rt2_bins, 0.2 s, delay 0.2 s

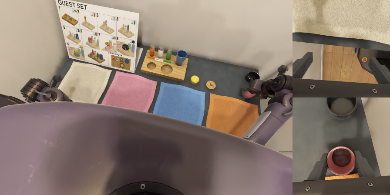R 522 -442 847, 34 -7 -94, -19 -98 1, 49. L 210 438 843, 0 0 -100, 0 -100 0, 110. Base. Head 14 68. Camera 109 13 1477, 36 9 -93, 24 -97 0

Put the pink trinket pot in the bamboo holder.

0 128 149 143 128 128 132 155 128 128 128 128 128 128 0 128 128 128 128 128
